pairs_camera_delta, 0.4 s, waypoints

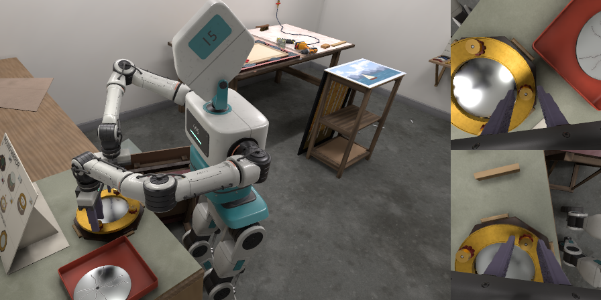R -435 150 1298, -8 82 56, 93 -14 33, 45. L -450 254 1143, -7 82 56, 4 56 -82, 46. Base. Camera 969, 7 -82 -56

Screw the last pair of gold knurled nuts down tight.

R: position x=-8 y=-51 z=-14 rotation rx=+0.5 ry=-6.3 rz=-4.3 | L: position x=+50 y=-42 z=-28 rotation rx=+0.8 ry=-8.9 rz=-6.2
